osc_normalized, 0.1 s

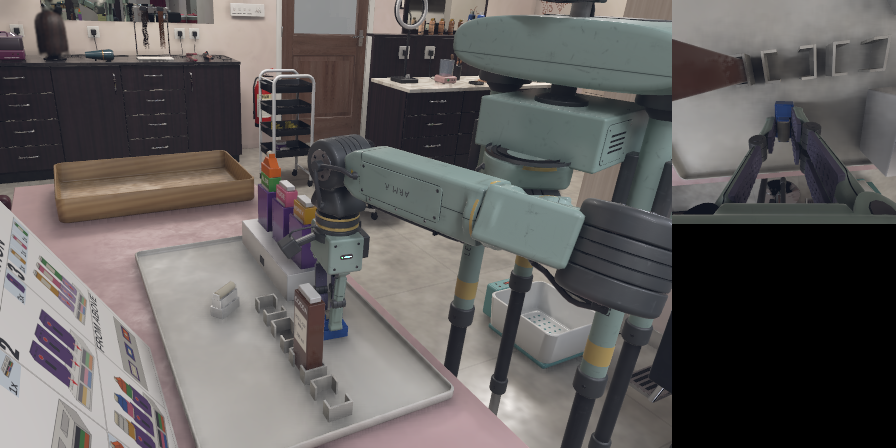R 506 -127 894, 0 0 -100, -37 -93 0, 18. Base. Camera 978 371 1343, -63 -67 -40, -74 67 5

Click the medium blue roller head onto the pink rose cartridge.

[0.000, 0.000, 0.000, 0.000, 0.000, 0.000, 0.89, 0.000, 0.000, 0.000]
